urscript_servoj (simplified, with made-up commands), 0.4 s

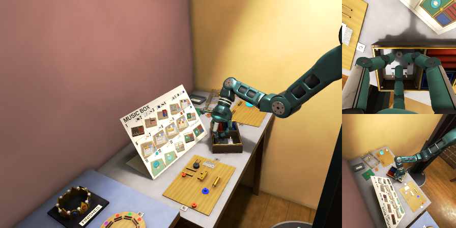R joints 69 29 69 45 -104 77, 326 -394 67, 13 -5 -99, -76 -64 -7, 21, tips 0 -19 152, 17 10 152, -16 9 152. Torso joints 763. Base. Camera 727 496 734, -17 -86 -48, -96 25 -10
servoj([1.2087, 0.4988, 1.2086, 0.7833, -1.8109, 1.3492])
rq_move(219)
set_thumb([0.000, -0.019, 0.152])
set_index([0.017, 0.010, 0.152])
set_middle([-0.016, 0.009, 0.152])
set_torso([0.763])
set_base([0.000, 0.000, 0.0000])

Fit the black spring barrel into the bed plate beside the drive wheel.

servoj([1.2094, 0.4993, 1.2156, 0.7853, -1.8181, 1.3553])
rq_move(207)
set_thumb([0.000, -0.024, 0.152])
set_index([0.020, 0.011, 0.151])
set_middle([-0.020, 0.011, 0.152])
set_base([0.000, 0.000, -0.0003])
